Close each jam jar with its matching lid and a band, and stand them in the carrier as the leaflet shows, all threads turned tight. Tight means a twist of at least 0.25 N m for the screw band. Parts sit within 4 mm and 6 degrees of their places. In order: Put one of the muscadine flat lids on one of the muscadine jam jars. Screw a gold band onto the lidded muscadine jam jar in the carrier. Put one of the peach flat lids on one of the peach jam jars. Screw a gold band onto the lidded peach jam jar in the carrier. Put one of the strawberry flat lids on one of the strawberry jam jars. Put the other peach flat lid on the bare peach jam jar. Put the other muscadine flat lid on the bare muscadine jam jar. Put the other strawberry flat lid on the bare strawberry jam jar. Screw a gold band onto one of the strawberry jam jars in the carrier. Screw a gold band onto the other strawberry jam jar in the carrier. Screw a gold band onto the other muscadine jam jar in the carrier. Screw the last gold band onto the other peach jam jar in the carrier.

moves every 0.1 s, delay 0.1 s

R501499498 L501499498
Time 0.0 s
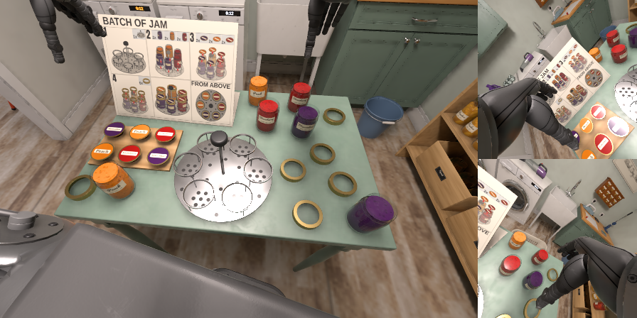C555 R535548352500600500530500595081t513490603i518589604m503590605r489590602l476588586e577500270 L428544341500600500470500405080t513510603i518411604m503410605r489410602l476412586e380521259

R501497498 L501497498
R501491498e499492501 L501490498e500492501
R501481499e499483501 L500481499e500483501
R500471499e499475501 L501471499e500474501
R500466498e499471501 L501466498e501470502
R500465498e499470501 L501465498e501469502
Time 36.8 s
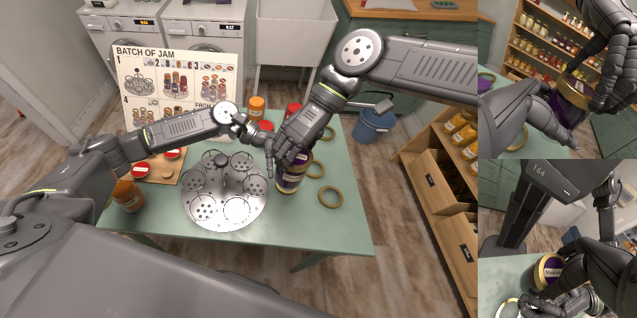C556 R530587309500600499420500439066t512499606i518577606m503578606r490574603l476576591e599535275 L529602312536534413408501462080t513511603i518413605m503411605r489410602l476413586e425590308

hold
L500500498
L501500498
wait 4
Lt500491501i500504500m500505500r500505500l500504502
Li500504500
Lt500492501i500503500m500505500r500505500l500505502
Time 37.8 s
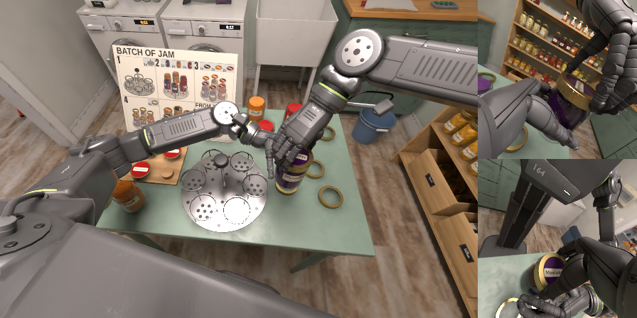C556 R530587309500600499420500440066t512499606i518577606m503578606r490574603l476576591e599535275 L529603312536534413408501462080t513509604i518414605m503411605r489411602l477414587e425590308

R500499499 Lt500494500i500495499m500505500r500505500l500505502
Lt500499500m500505500r500505500l500505502
Rt501541497r501493499 Lm500505500r500505500l500506501
Lm500505500r500505500l500505500
R500499498500502500500 Lm500505500r500505500l500503500
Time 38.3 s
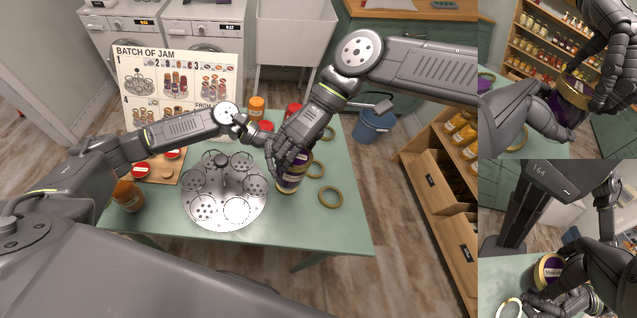C556 R530587310500600499420500440066t512499606i518577606m503578606r490574603l476576591e599535275 L529603312536534413408501462072t513502604i518415606m503420605r489420602l477426592e425590308

R499499498500514500500 Lt500497501i500499500m501500500r500501500l499496499
R499499498500529500500 Lt501479501i500508502m500503500l499490497
R499499499501546499500e523488475 Lt502462496i499517503m500508500
R499498499501558500500e524478469 Lt504452490i499524503m500513499
R498498499501565500500i498480500m501483498r501496500 Lm500515499
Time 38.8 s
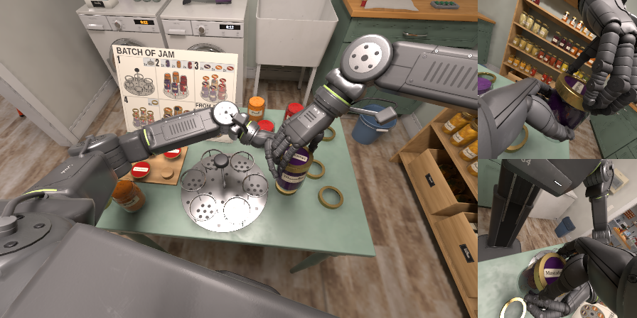C556 R530588310501600500406501466066t512498605i518576606m503577606r490573603l476576591e605532269 L529603312536534413408501462065t511497605i517418606m503420605r489422602l477422591e425590308

R497497499501567501500e509453468 Li500522502m500517498r501508500
R497497500501565502500
R496497500501562502500r501493500e464416478
R496497500501553503500 Lr500502500
R498497500502542502500e420410487
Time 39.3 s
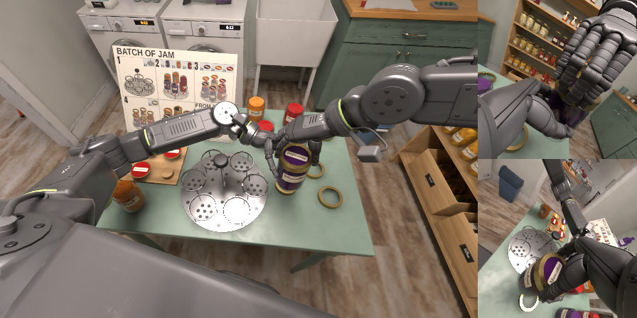C555 R529589310502600499409502541066t512498605i517576607m504577606r490573603l476576591e604516261 L529603312536534413408500462064t512496605i517419607m503421605r489423602l477421590e425590309

R499497498500532502500t501542497r501498500 Lt505455489i500519501r500501500
R500497498500526501500e483484497
R501498498500524501500
R502498501501524501500m500484498r501494499e525525506 Lt504456489m501516498r500503501
R502498502502531500500
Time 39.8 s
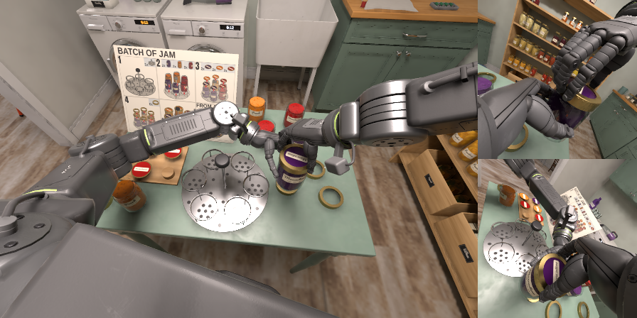C555 R529588310501600498439502579066t511498605i517576607m504577606r489574603l476576591e591498258 L530603312536534413408501462063t512496605i517420607m503421605r489422602l477421590e425590309

R500498502501544500500 Lr500505501
R498498502501556500500t503542497i499481499r501496500 Lr500507500
R498498502502565500500e467500527
R499498502502568499500
R501498502502570499500e444493528 Lr500504500
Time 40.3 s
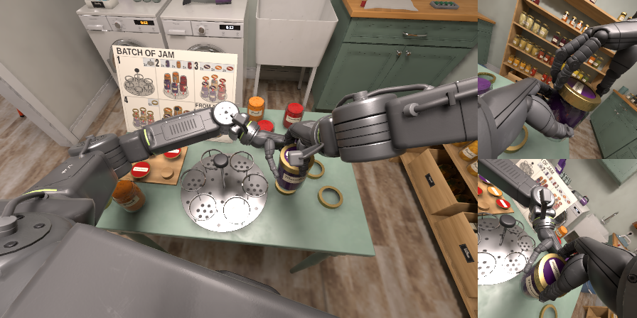C555 R529588311500600498488502599066t511498605i517576607m503577606r489574602l476576591e589501263 L529603312536534413408501462063t512496605i517420607m503421605r489423602l477421590e425590309

R501498501502568499500r501494500
R501498500501563499500e443493519
R500498498501553499500e448493513
R500498498500541499500t503542497r501496500
R500498498500532499500e468497505
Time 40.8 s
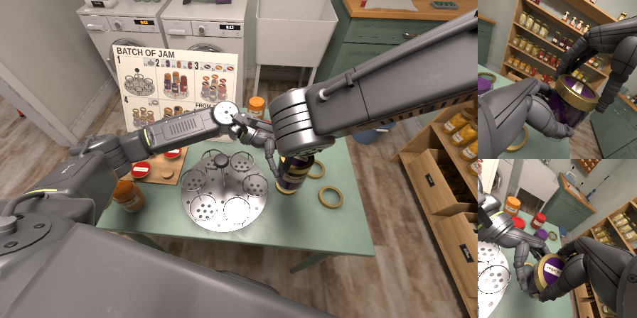C556 R530589312499600500567501574066t511498605i517576607m503577606r489573602l476576591e570498271 L529603312536534413408501462063t512496605i517419606m503420605r489423602l477421590e425590308

R500498498500526499500t504542497r501494500
R500498498500523500500
R500498498500523500500e493509509
R500498498500520500500
R501498498500497500500t511541497m499482497e501500500 L501499498500500500500
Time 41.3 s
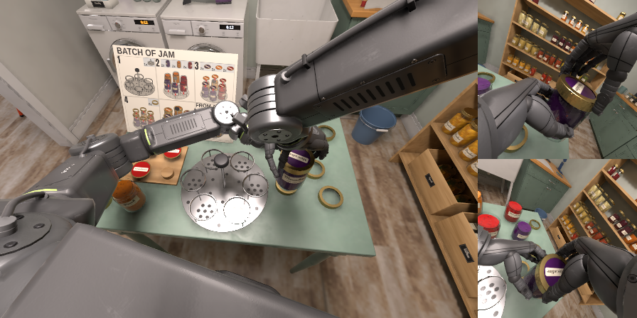C556 R530588312500600500589500546066t506499605i518576607m504578606r490575603l476576591e561497273 L529603312535534413407501463063t512496605i517420607m504421605r489423602l477421590e425590309

Rt513542497i497482499e502496496
hold
Rt512542496 L500499498
hold
Lt504469495i500514501m500512499r500503500
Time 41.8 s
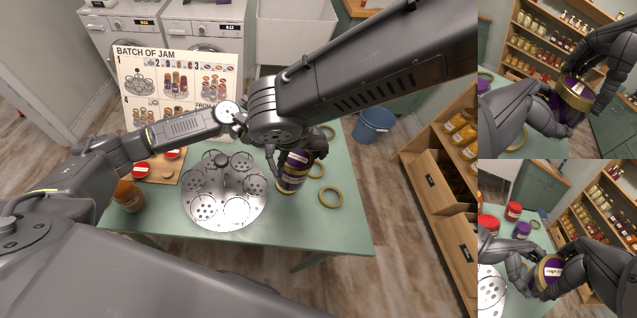C555 R530588311500600500587500549066t511498605i517576607m503577606r489574603l476576591e561497272 L529603312534534413407501464063t511496605i518420607m504420605r489423602l477421590e426590309

Lt501491500i500504501m500504500r500501500
Lt500501500i500499500m500499500r500499500
Lt500501500i500499500m500499500r500499500l500499499
Rt505542496i499481499r500496500 Lt500501500i500499500m500498500r500497500l500498499
R500498499i500480499m501484498r501500500 Lt501501500i500499499m500497500r500497500l500497499
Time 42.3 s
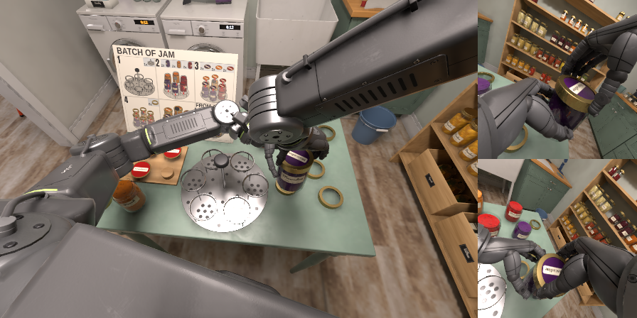C556 R530588311500600500587500549065t519499606i516576607m502577606r489572603l476576591e561497272 L529602312535534413407501463068t510498605i518417606m504419605r489422602l477421590e426590309

R499498498t498541496r501502500 L500500500t501508499i500497499m500494500r500491500l499492496
R495499495500496500500 L497500506t502512498i500496499m500493500r500490500l499491496
R490501491500491500500t495541496r501496500 L494499516t502512498i500494498r501492500
R482503485500483500500t494541496r501493500 L488499529t502506499
R474506479500476500500t493540496i500478500m502483498e498505505 L484498540i500497499
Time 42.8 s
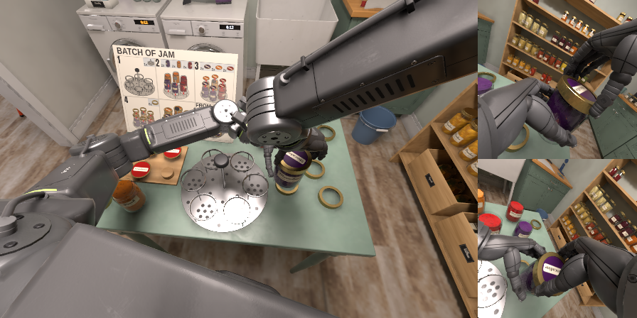C556 R529589311500600500586500551065t521500606i516578606m502577606r490574603l476576591e561497272 L529603313535534413407501463080t512509603i518414605m504411605r489411602l476413586e425590309

R465508474500468500500t493541496e501513511 L479495550500497500500
R457511470500461500500t493541496e504522518 L476490555500495500500
R449513469500456501500e504533525 L474483556500492500500
R444513471500452501500t495541496i500480500e504543530 L474478552501491500500
R439514476500451501500e502552533 L477476545501490500500
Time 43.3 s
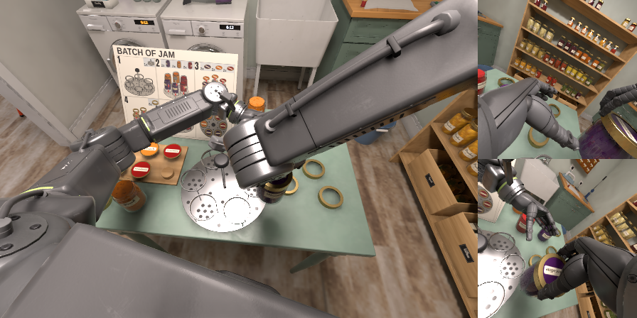C556 R516593302501600500558499581066t514499606i517576607m503577606r490574603l476576591e560502276 L521601332539534414409501459080t513511603i518411604m504411605r490410602l476413586e427586311

R437514483500450501500e500556531 L480477537500491500500
R436514492500450501500e500560529 L485480529500493500500
R437514501500450501500e501563525 L489485521500495500500
R442514507500454501500e503563521 L494490512
R448514511500458502500e504561516
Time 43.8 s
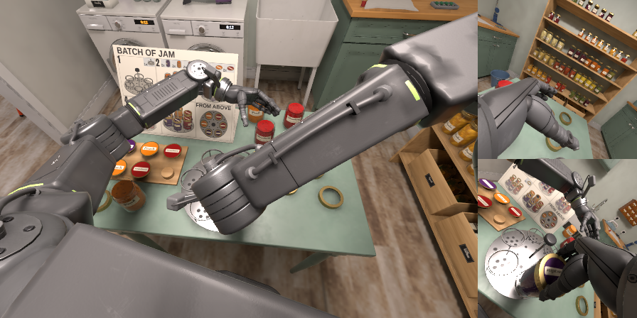C556 R493598296501600500497500600066t512499605i517576607m503578606r490575603l476576591e560522288 L514593347548534419414501450080t513511603i518411604m504411605r490410602l476413586e426581313

R458516511500465502500e502554511
R467516509501472502500e501547507
R478516506501479501500e501539504
R486514504501485501500e502531503 Le502499501
R493509502
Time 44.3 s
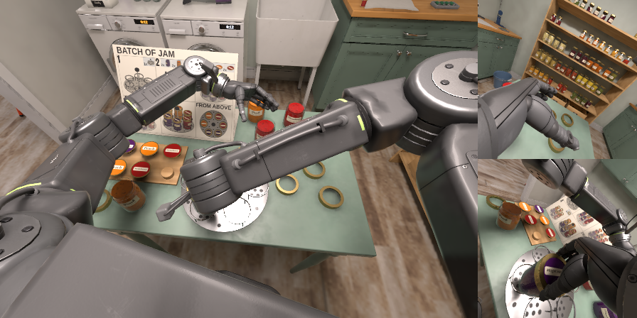C556 R476604300500600500453500588066t511499605i517576607m503578606r490575603l476576591e560541292 L513591348549534420414501448080t513511603i518411604m504411605r490410602l476413586e425580314

hold
hold
R500500498
Rr500493500
hold
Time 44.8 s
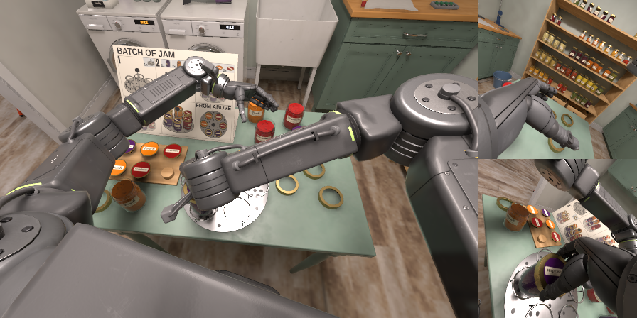C556 R474608301500600500447500585066t511499605i517576607m503578606r490575603l476576591e560547293 L513592348549534420414501448080t513511603i518411604m504411605r490410602l476413586e425580314

hold
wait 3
R502497498 L501499498
Rt501541496
hold
R501498498
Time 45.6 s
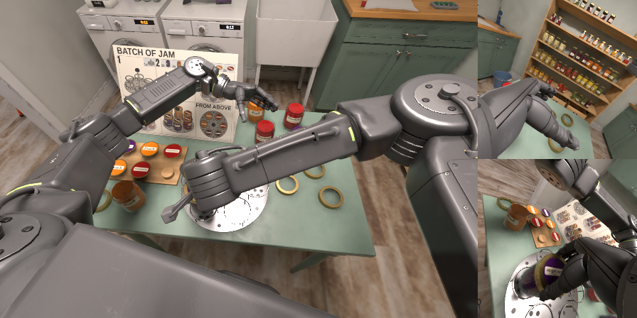C556 R474608301500600500447500585066t511499605i517576607m503578606r489575603l476576591e560546293 L513592348549534420414501448080t513511603i518411604m504411605r490410602l476413586e426580314

hold
hold
R499500498500500499500e497506500 L501499498
R497503497e497511501
R496506497500500498500e496515501
R496509497501500498500e493519500
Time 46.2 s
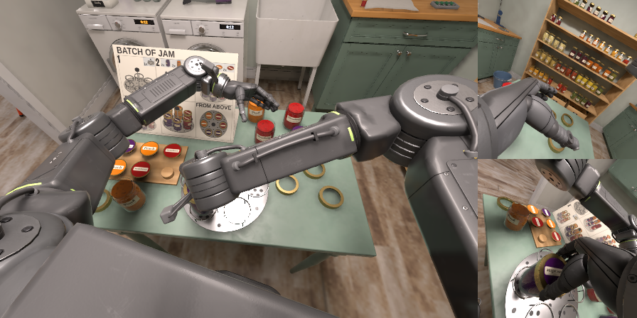C556 R474608301500600500447500585066t511499606i517576607m503578606r489575603l476576591e560547293 L513591348549534420414501448080t513511603i518411604m504411605r490410602l476413586e425580314

R497511497501500498500e495519500 L501499498
R498510498501500498500e496520499
R499508498501500498500e497519499
R500505498e498515499
R500503498e498511499
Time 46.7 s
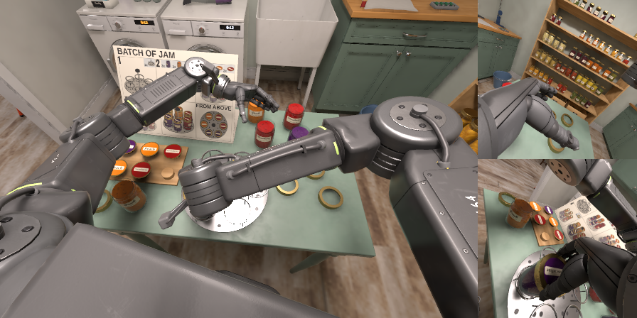C556 R473613300503600501447501585066t512499606i517576607m503578606r489575603l476576591e558555293 L513592348549534420414501448080t513511603i518411604m504411605r490410602l476413586e426581314

R501500498500500499500
hold
hold
hold
R501506499e501513498
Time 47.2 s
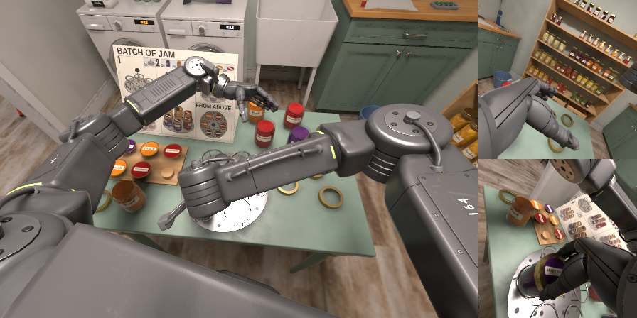C556 R473614300504600501447502585066t512499606i517576607m503578606r489575603l476576591e558558293 L513592348549534420414501448080t513511603i518411604m504411605r490410602l476413586e426580314

R501513499e503525496
R501519499e504534494
R502519499e504536492
R502516498t502541496r500494500e504532492
R502512498e503525493
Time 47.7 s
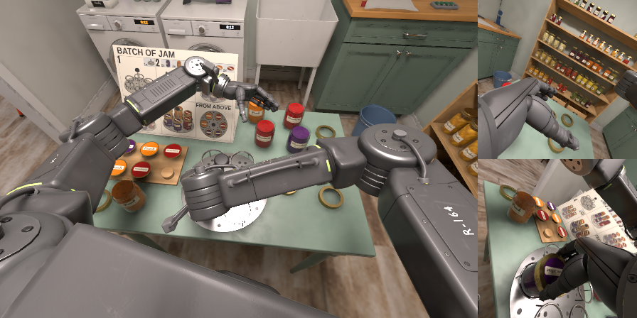C556 R473619300504600501447502585066t512499606i517576607m503578606r489575603l476576591e559566291 L513592348549534420414501448080t513511603i518411604m504411605r490410602l476413586e426580314

R501507498
hold
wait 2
R501500499
hold
R501498499
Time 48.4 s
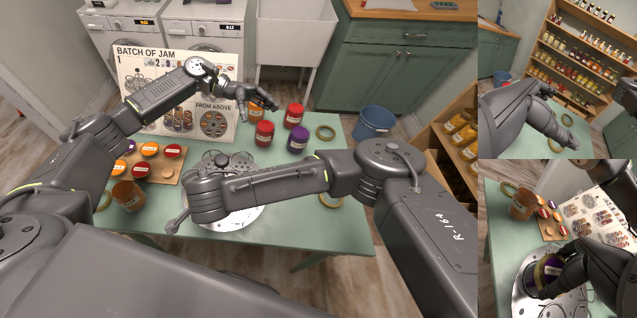C555 R473622301504600501447501585066t513499606i517577607m503578606r489574603l476576591e559572290 L513591348549534420414501448080t513511603i518411604m504411605r490410602l476413586e426580314

hold
hold
Rt499541496m502482497r501493500
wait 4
Rt499539497i499481500m501484498r500494500l501499501 L499499499
R501500498t499519501i500491500m500492499r500497500l501500500e501503499 L493496501503500502500
R501501498500499500500t500499500i500501500m500500501r500501500l500501500e501509497 L483492504506499504500
Rm500501500e502512496 L470487508512499508500
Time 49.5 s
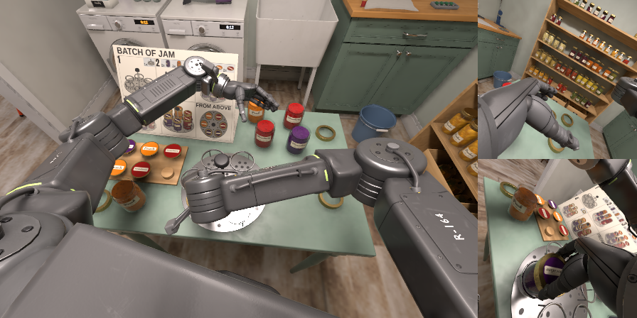C556 R473622300504600501447502585066t513499606i518577607m504578606r489574603l477575591e559572290 L513591349549534420414501448080t513511603i518411604m504411605r490410602l476413586e425580314

R500501499500500500500t500499500i500501500m500501500r500502500l499502499 L458483512517499511500
Rt500499500i500501501m500502500r500502500l500502499e501510496 L449479514521499514500
R500501499500500500500t500498500i500502500m500503500r500504500l500503499 L444477516523499515500
Rt500496499i500506499m500509500r500509500l500506497 L446478515523499515500e469465493
R501498498t499495498i500507498m500508499r501512499l500511495 L452481513520499513500e473467493
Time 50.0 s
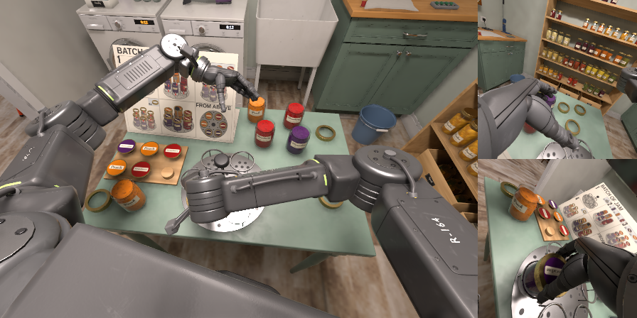C556 R473622301504600501446502584073t513495605i518580607m503581607r489577603l477576591e560576288 L498586354544557430415500447080t513511603i518411604m504411605r490410602l476413586e415572313

R501489499500500501500i500507498l500508496 L462485510516499511500
R502478499e502482506 L472488507512500508500
R501465499500500502500r500502500l499504498e502468510 L483492504508500505500
R501457499500500502500t500499500i500502499e502452513
R501457498500500503500e502450511
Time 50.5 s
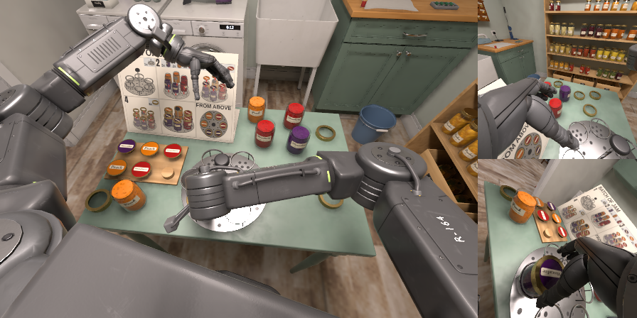C555 R473617301503600501446501584081t512490603i518588605m503589606r490589602l477586587e560573289 L483581359535575445416500446080t513511603i518411604m504411605r490410602l476413586e407562310

R501464498e501454508
R501476498499500502500e502469504 L500499498
Re501482502
hold
hold
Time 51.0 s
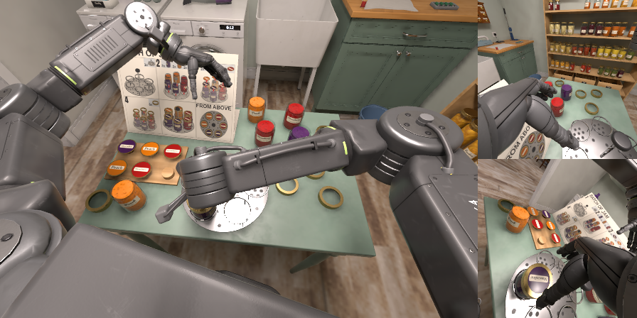C555 R473606300501600500446500584081t512489603i518585605m503589606r490590602l476588585e561558292 L482582359535577446416500446080t513511603i518411604m504411605r490410602l476413586e407562310

hold
hold
B500501501
B500506508
R500499498 B499515521
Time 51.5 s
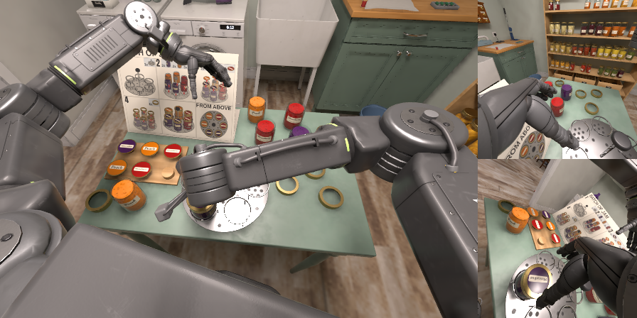C555 R473605301500600500446500584081t512489603i518585605m503589606r490590602l476588585e561557292 L482581359534577446416500446080t513511603i518411604m504411605r490410602l476413586e407562310

B498526538
B497536552
B496545564
B495550572
B494553576
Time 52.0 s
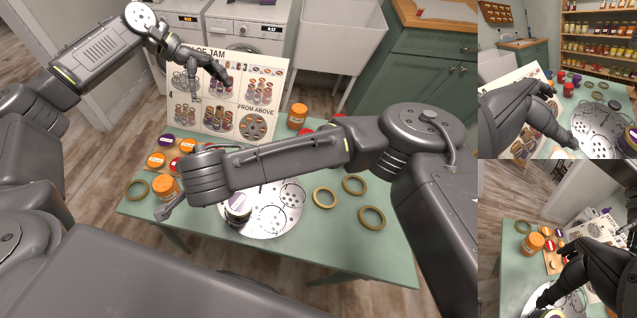C556 R473605300500600500446500584081t512489603i518585605m503589606r490590602l476588585e564557290 L481581359534577446416500446080t513511603i518411604m504411605r490410602l476413586e411562311

B494553576
B495550572
B495544565
B496537554
B498528540
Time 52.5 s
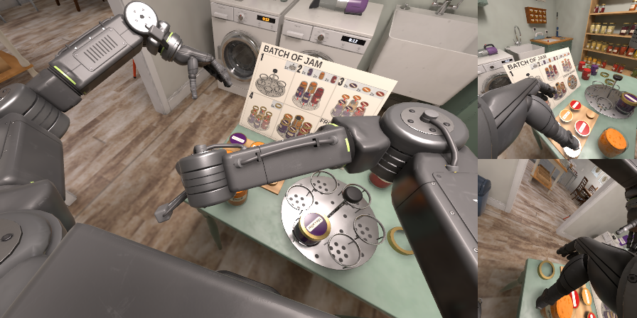C556 R474605300501600500446501584081t512489603i518585605m503589606r490590602l476588585e566557290 L482581358535576446416500446080t513511603i518411604m504411605r490410602l476413586e412562310

B499517524
hold
hold
hold
hold
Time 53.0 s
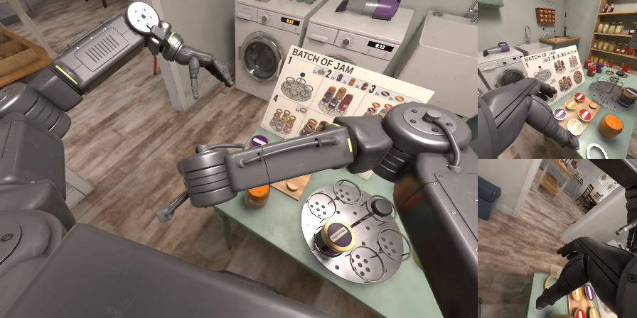C556 R474605300500600500446500584081t512489603i518585605m503589606r490590602l476588585e562557292 L482581359534577446416500446080t513511603i518411604m504411605r490410602l476413586e407562310

hold
hold
hold
hold
R508502506 L502499498
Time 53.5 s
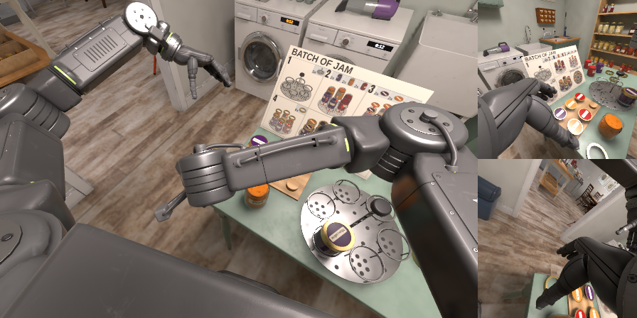C556 R473605300500600500446501584081t512489603i518585605m503589606r490590602l476588585e561557292 L482581359535577446416500446080t513511603i518411604m504411605r490410602l476413586e407562310

R513506514500501500500
R523512527500502500500e522491497
R531517537e529491495
R540520548500503500500e536498492
R546523554501503500500
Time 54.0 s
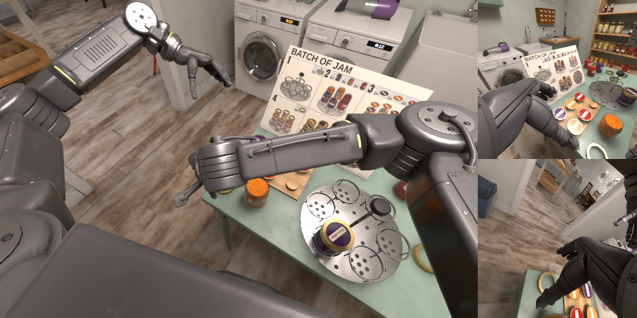C556 R480609309500600499447501585081t512489603i518585605m503589606r490590602l476588585e566556292 L482581359535577446416500446080t513511603i518411604m504411605r490410602l476413586e407562310

R549526558501504500500
R550527559501504500500
R549528558501504501500
R547528555e517511492
R542528548501503500500
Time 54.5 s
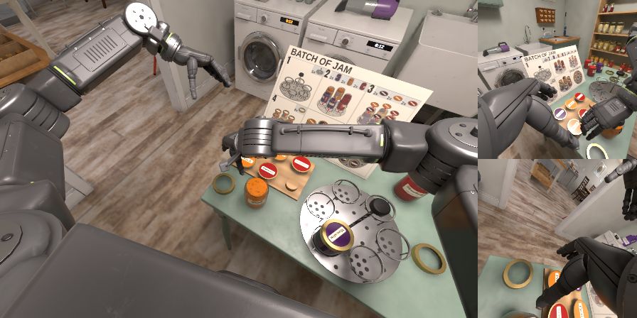C556 R497619331500600499451501587081t512489603i518585605m503589606r490590602l476588586e579559288 L481581359535577446416500446080t513511603i518411604m504411605r490410602l476413586e406562310

R535526540501503500500
R526523529
R517521520
R510515510
hold
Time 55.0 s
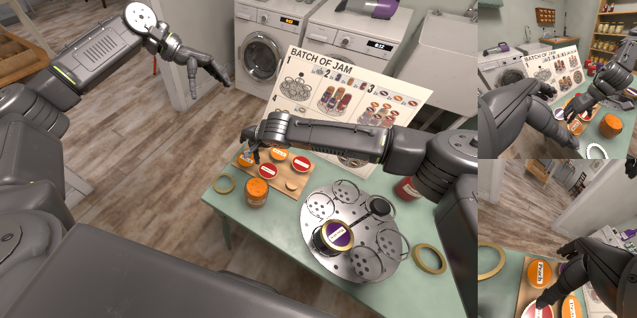C556 R508628345500600500454500589081t512489603i518585605m503589606r490590602l476588586e582563286 L481581359535577446416500446080t513511603i518411604m504411605r490410602l476413586e406562309

hold
hold
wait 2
Rr500499500
Ri501504499r500483501l501493504
Ri502504499m501501500r501456489l503469505
